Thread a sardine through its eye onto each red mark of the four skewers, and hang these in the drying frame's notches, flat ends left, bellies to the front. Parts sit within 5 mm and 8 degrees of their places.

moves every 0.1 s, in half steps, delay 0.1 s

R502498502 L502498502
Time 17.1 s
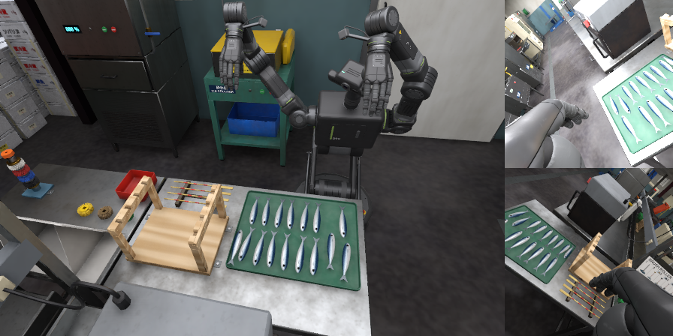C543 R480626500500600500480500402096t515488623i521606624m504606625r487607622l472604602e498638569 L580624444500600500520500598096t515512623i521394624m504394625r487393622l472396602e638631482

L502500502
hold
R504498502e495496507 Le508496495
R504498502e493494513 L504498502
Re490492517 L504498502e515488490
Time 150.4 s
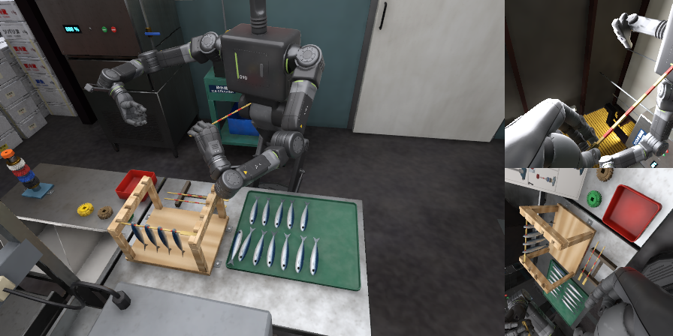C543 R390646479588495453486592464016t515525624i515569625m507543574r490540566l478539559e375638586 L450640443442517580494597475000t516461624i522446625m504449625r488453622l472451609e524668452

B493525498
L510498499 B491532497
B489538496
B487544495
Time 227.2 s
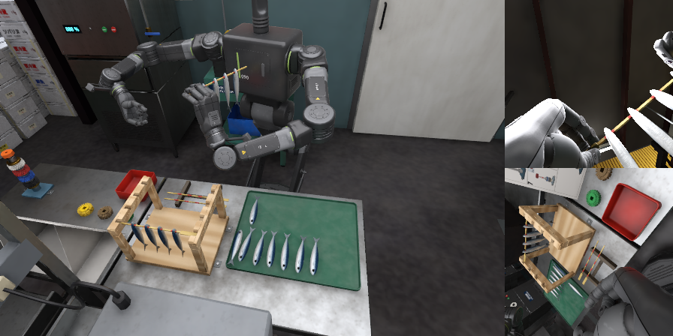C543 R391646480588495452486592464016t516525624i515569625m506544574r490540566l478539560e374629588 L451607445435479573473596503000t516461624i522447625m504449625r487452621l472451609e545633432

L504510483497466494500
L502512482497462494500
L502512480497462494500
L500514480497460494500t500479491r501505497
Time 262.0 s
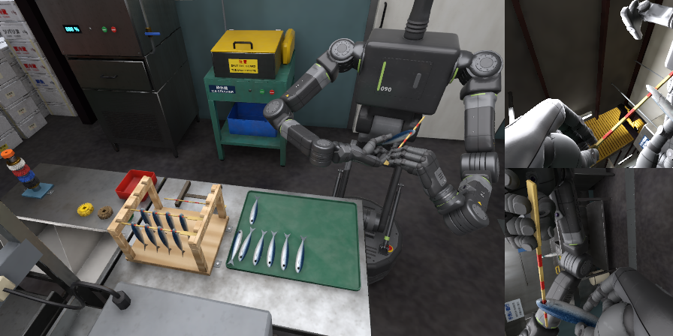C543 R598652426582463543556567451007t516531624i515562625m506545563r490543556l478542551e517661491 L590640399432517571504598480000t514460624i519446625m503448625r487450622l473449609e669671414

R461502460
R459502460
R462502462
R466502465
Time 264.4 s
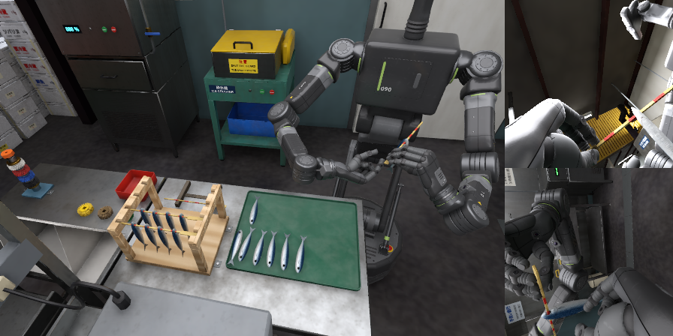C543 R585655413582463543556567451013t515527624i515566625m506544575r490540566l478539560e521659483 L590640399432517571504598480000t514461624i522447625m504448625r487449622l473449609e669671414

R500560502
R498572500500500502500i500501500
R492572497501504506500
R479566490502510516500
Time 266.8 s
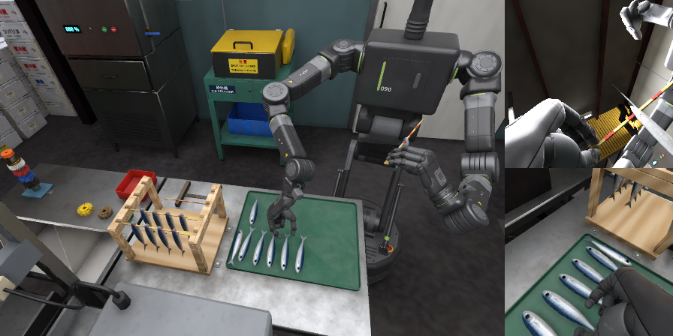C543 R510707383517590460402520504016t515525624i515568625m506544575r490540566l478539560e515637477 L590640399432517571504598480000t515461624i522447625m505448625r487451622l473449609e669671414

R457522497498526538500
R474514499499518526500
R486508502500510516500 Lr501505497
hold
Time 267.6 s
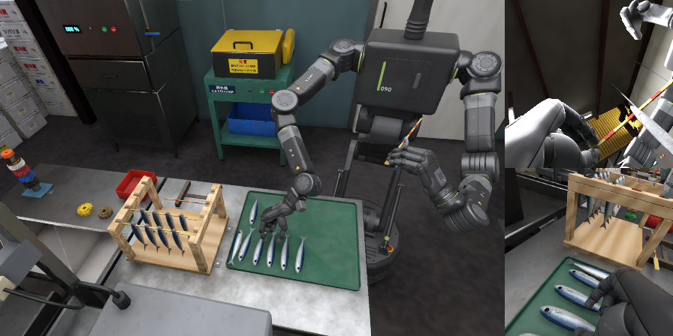C543 R503710383492591459401499517016t515525624i515568625m506544575r490540566l478539560e520641472 L590640399432517571504598480000t515461624i522446625m505448625r488451621l473449609e669671414

R521472506505484506500
R529462509509476509500e485470508
R538450512511468511500
R544446515513464513500
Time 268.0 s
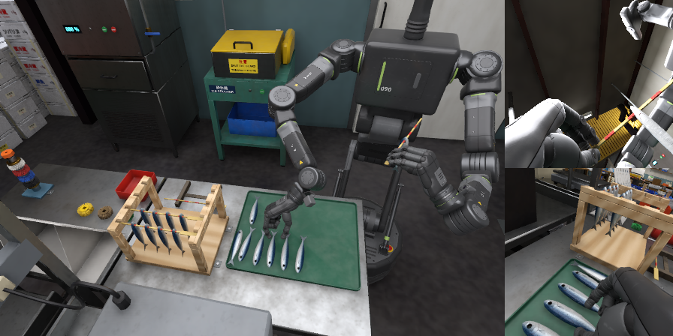C543 R508704384493593463400493502016t515525624i515568625m506544575r490540566l478539560e517635474 L590640399432517571504598480000t515461624i522446625m505448625r488451621l473449609e669671414

R546444517514462515500
R548444517514462515500
R550442519512462515500
R550442519511462513500e485456514
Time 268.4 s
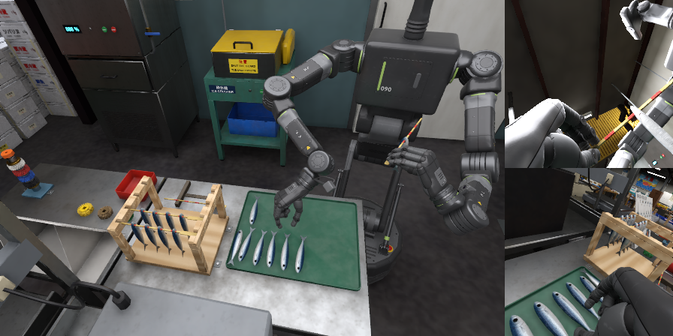C543 R517693387493595469404485475016t515525624i515568625m506544575r490540566l478539560e513628477 L590640399432517571504598480000t515461624i522446625m505448625r488451621l473449609e669671414

R551442521512462515500
R553442522512462515500
R553444524512462515500
R555442524512462515500 Lt503477490i497513494r501503498
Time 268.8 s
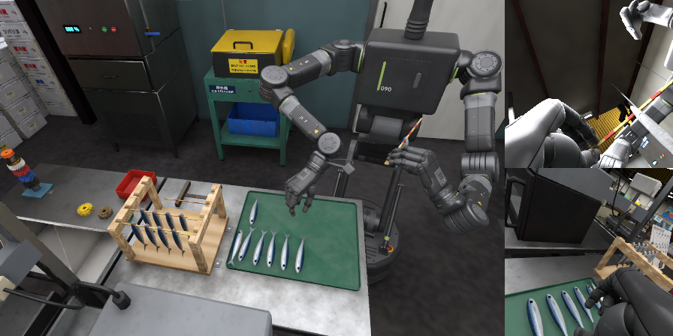C543 R527682392490596475416479450016t515525624i515568625m506544575r490540566l478539560e511620480 L590640399432517571504598480000t515461624i522446625m505448625r488451621l473449609e669671414

R555444524510462515500e495460511
R557444526510462517500e495458511
R557444526510462517500e499458508 Li500512495
R559444526510462517500e503458506
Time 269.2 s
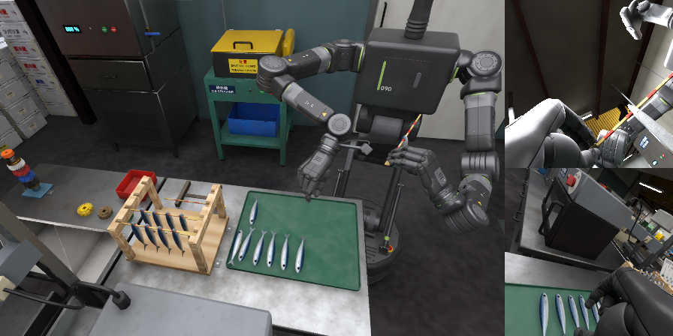C543 R538671396486597478436474428016t515525624i515568625m506544575r490540566l478539560e510612482 L590640399432517571504598480000t516460624i519446625m505449625r488452620l473449609e669670414

R559446528510462515500e503460508
R561444528508462517500e501462508
R559444528508462517500e505460506
R561448528508462517500e508458503 Lt501478490r500501499
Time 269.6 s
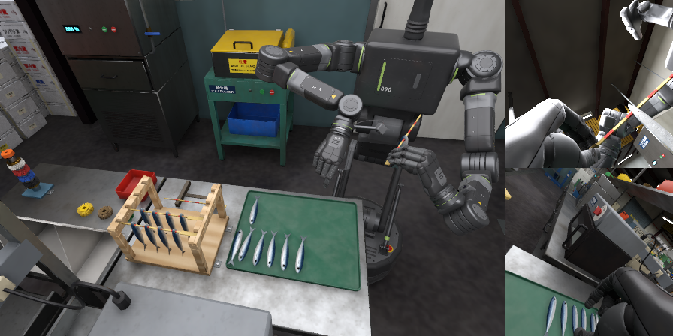C543 R550660402480596480460473413016t515525624i515568625m506544575r490540566l478539560e510604484 L590640399432517571504598480000t516460624i520446625m505448625r488452620l473449609e669671414

R562450530508462517500
R564450529508462517500
R564450529508462517500
R564452529506462517500
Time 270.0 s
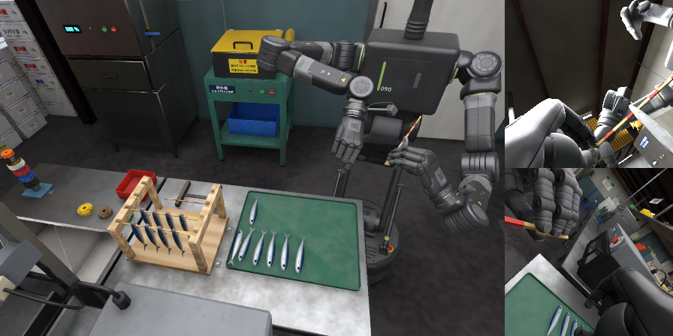C543 R562651407473594479487475404016t515525624i515568625m506544575r490540566l478539560e513596484 L590640399432517571504598480000t516460624i520446625m505448625r488451620l473449609e669671414

R564454529506462517500
R564454529506462519500e522456498
R564458529506462519500e524456497
R567460529504462518500e526460495 Lt501478491m500507496r500501499
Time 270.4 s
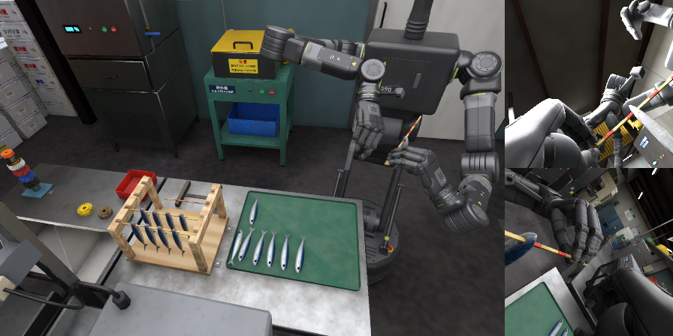C543 R574642412467591475516479404016t515525624i515568625m506544575r490540566l478539560e516587484 L590640399432517571504598480000t516460624i520446625m505448625r488451620l473449609e669671414

R567464527504462518500e525464493
R569466525506462517500
R569470521506462517500
R570472519506462517500
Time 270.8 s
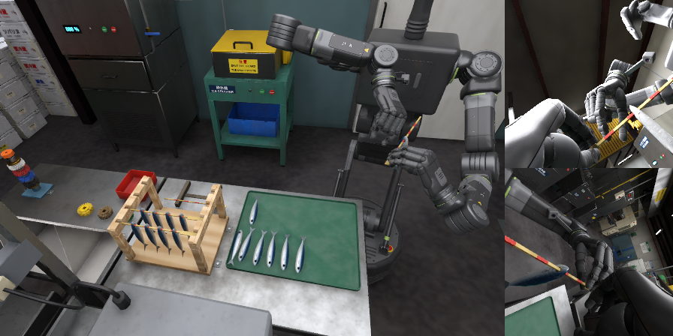C543 R587635416464588469543486411016t515525624i515568625m506544575r490540566l478539560e522580482 L590640399432517571504598480000t515460624i520446625m505448625r488450620l473449609e669671414

R572478518504462518500
R572482518504462518500
R564492513504464516500
R551498509503470514500e528486483 Lr500501500
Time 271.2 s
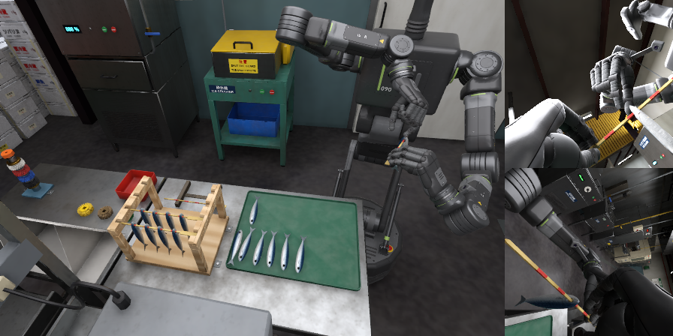C543 R601632419462584462565495425016t515525624i515568625m506544575r490540566l478539560e529576477 L590640399432517571504598480000t515460624i520446625m505448625r488450620l473449609e669671414

R532510501503478510500
R513520495503486506500
R497528488
R491528487
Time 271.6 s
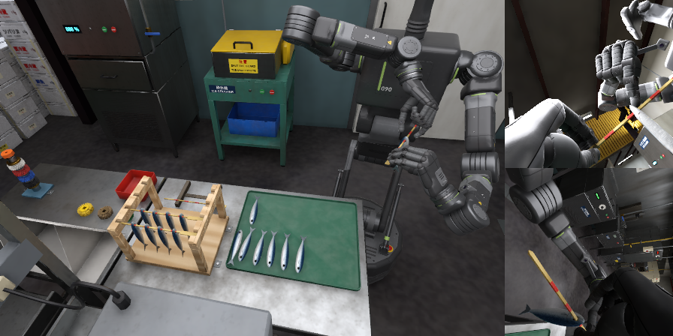C543 R605636417462583459573500432016t515525624i515568625m506544575r490540566l478539560e531577474 L590640399432517571504598480000t515460624i520446625m505448625r487450621l473449609e669671414

R489522491
R494512497
R498504500
R500500502
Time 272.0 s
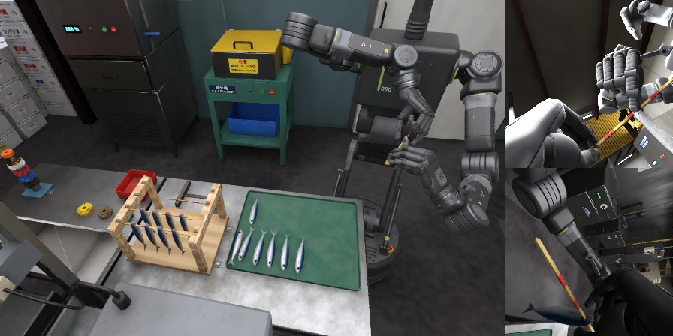C543 R603639415462583459573500432016t515525624i515568625m506544575r490540566l478539560e530579473 L590640399432517571504598480000t515460624i520446625m505448625r487450621l473449609e669671414

hold
Rt500503500i500497500
Rt500505500i500495500
Ri500495500 Lt500478490m500508496
Rt500501500i500498500m500500499
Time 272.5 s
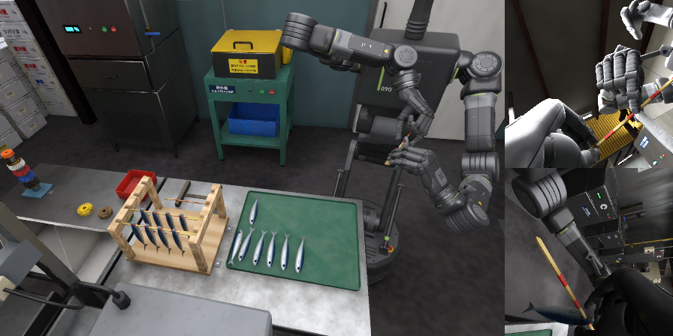C543 R603639415462583459573500432010t515529624i515564626m506544575r490540566l478539560e530579473 L590640398432517571504598480000t515460624i520446625m505448625r487450621l473449609e669671414

Rt501504499i501495499m500500497r500500498l500500498
Rt501500500i500498500m500500499r499500500l501500500
R500498502t500503499i500496499m500500499r500500499l501500499
R498498500i500497499m500500498r500500498l500500498
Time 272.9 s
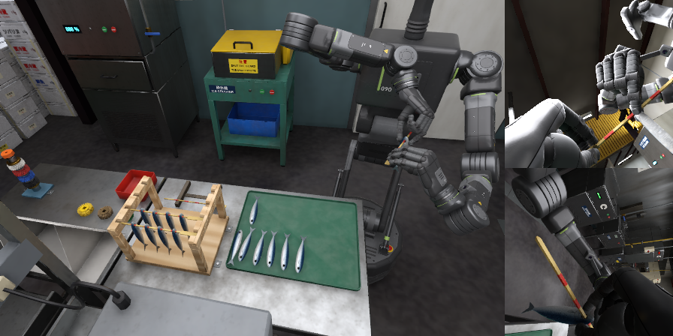C543 R603639415462583459573500432008t515530624i515562625m507544573r490540565l479539559e530579473 L590640399432517571504598480000t515460624i520446625m504448625r487450621l473449609e669671414

R496498496t500503499i501496499m500500497r500500497
R491498491m500500497l500500498
R487498487t500503500m500500497r500501498l500501498
R485500488
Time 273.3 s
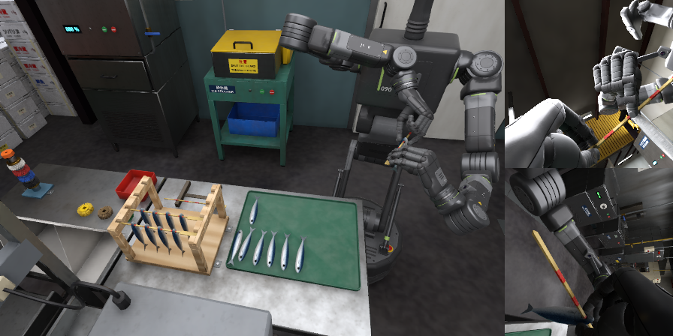C543 R602639413462583459573500432007t515530624i516561625m507544570r490540562l478539556e529580474 L590640399432517571504598480000t515460624i520446625m504448625r487450621l473449609e669671414

R485500488
R486498485
R486498485i500498500
R487500487t500502500i499499500m500500501l501500501
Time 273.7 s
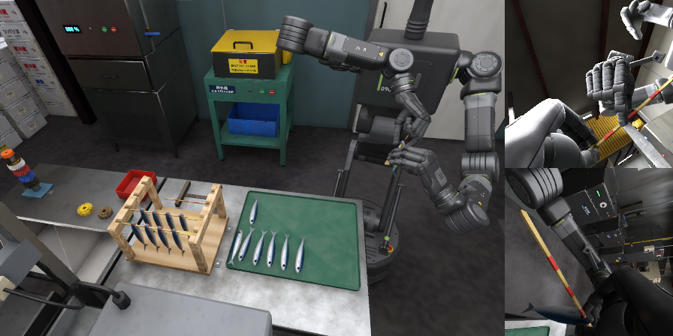C543 R599639410462583459573500432007t515531624i516561625m507544568r490541561l478540555e527582474 L590640399432517571504598480000t515460624i520446625m504448625r487450621l473449609e669671414

R485500488t500501500r500500501
R486498485m500500502e494502505
R486498485i500499500r500499502l500499501e494500505
R489498489m500500502l500499502
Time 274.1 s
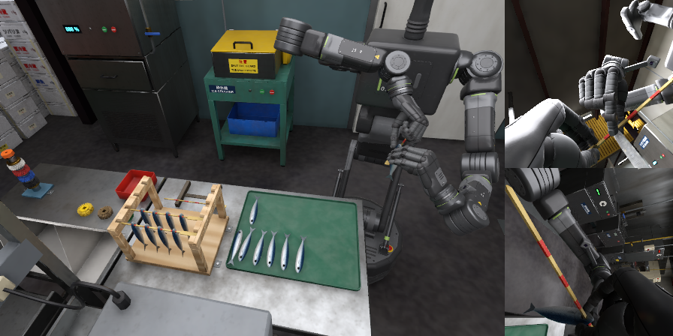C543 R596640407462583459573500432007t515530624i515562626m507544570r490541562l479540556e526582475 L590640399432517571504598480000t515460624i520446625m504448625r487450621l473449609e669671414

R491498495t500501500r500500501l500500501
R498498498t501500500i500499500m500500499r500501499l500501500 Lt500478491m501509495r500501500
Rt500499500i500500499m500500499l500501499
Rt500498500i500501500
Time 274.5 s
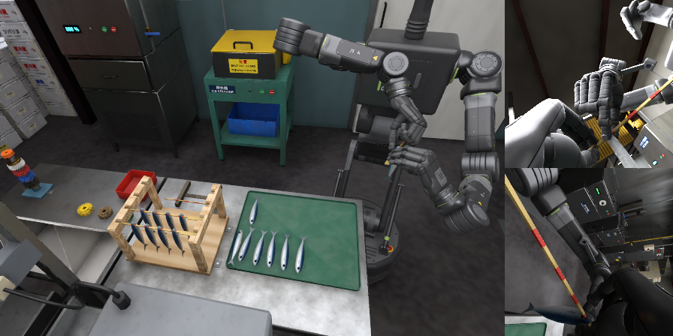C543 R595640406462583460573500432008t515530625i515562626m507544570r490541562l478540557e526583475 L590640399432517571504598480000t515460624i520446625m506448625r487450621l473449609e669671414

Rt500498500i500503500
Rt500497500 Lt500478490m499508495
Rt500495500i500506500m500500501r500499501l500499501
Rt500497500m500500502r500500502l500500501
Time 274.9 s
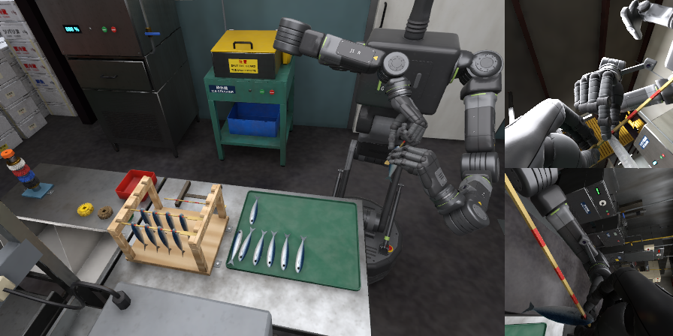C543 R595640406462583459573500432013t515526625i515565626m507544570r490541562l478540557e526583475 L590640399432517571504598480000t515460624i520446625m505448625r487450621l473449609e669671414

Rl500500502
Rm499500502r500500502
Rm499500502
Rl500499501
Rr500499501
Rm500500501
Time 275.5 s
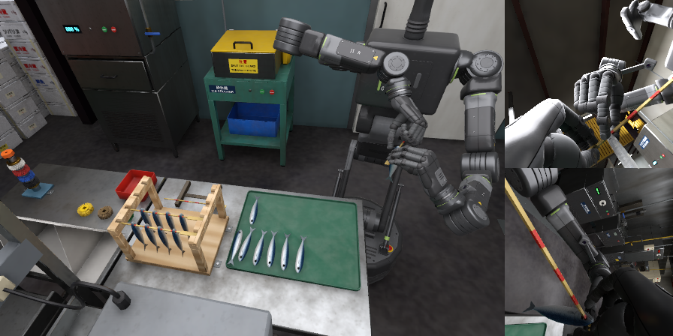C543 R595640406462583459573500432017t515525625i516569626m506544574r491540566l478539559e526583475 L590640399432517571504598480000t515460624i520446625m505448625r487450621l473449609e669671414

Rl501500501
hold
R500496504
R503490506
R507480511
R512470517
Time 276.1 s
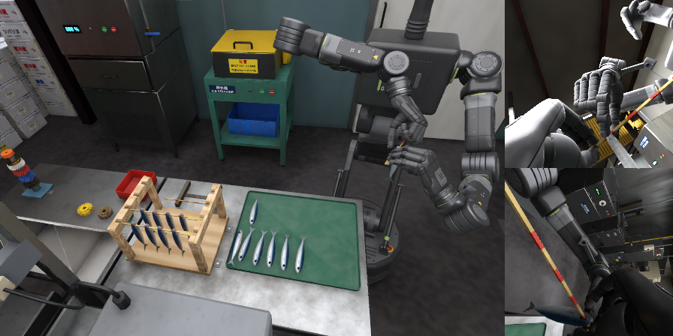C543 R595638407462583459573500432017t515525625i515569626m506544574r491540566l479539560e526582476 L590640398432517571504598480000t515460624i520446625m505448625r487450621l473449609e669671414

R510464521502504496500
R506462521505508491500
R494466519508514485500
R482474516512518479500
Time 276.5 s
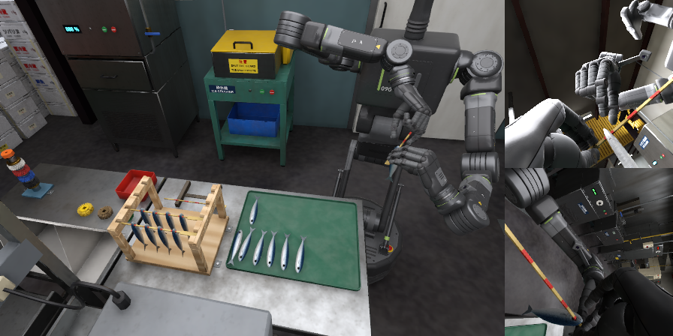C543 R596631410465586464570498429017t515525625i515569626m506544574r491540566l479539560e526579479 L590640399432517571504598480000t515460624i520446625m505448625r487450621l473449609e669671414

R471480513513522474500
R467486512515526472500
R465490510517526472500e473510529
R465492510517526472500
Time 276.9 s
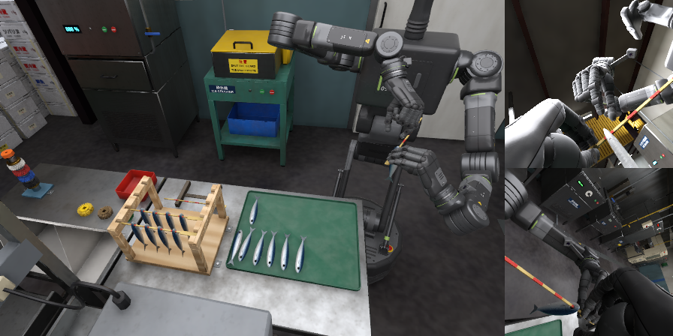C543 R590629413477595478556494418017t515525625i515569626m506544574r491540566l479539560e520581484 L590640399432517571504598480000t515460624i520446625m505448625r487450621l473449609e669671414

R465494510517526472500
R467496510517526472500
R465500508517524472500
R464500506517526472500
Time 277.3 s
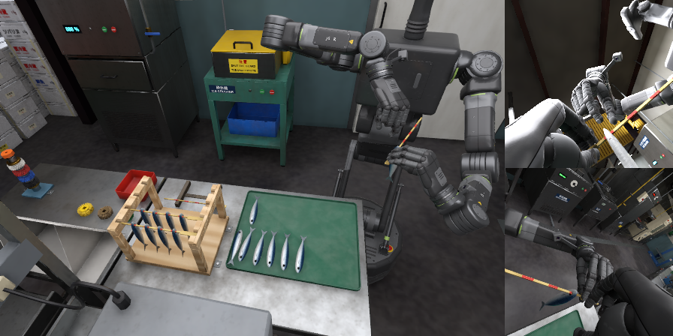C543 R584629415494599491540495408017t515525625i515569626m506544574r491540566l479539560e515585490 L590640399432517571504598480000t515460624i520446625m505448625r487450621l473449609e669671414

R465502508517524472500
R465502508517526472500
R465504508517524474500
R465506508517526474500
